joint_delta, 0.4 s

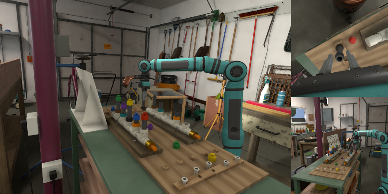R joints 48 1 94 0 84 -30, 469 -451 102, 0 0 -100, 31 95 0, 42. Camera 1126 525 376, -55 -80 -22, -83 55 6

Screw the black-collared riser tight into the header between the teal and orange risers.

R500500501500500500458
